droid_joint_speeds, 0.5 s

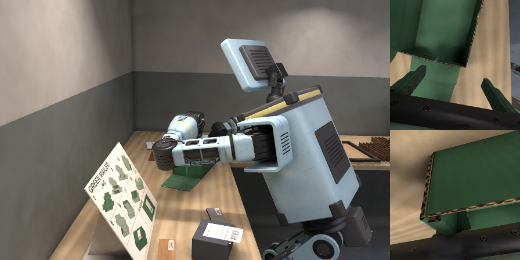R joints 96 40 -78 103 48 -70 49, 601 -159 23, 50 13 -85, -28 96 -2, 9. L joints 105 31 -72 113 -98 91 6, 463 68 117, 7 -22 -97, -96 -29 -1, 110. Torso joints 377. Base. Camera -367 1242 631, 56 -79 -25, -81 -59 3

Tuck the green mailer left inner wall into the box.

[0.00, 0.00, 0.00, 0.00, 0.00, 0.00, 0.00, 1.00, -0.20, 0.58, 0.21, 0.34, 0.11, -0.37, -0.26, 0.00, 0.000, 0.000, 0.000, 0.000]
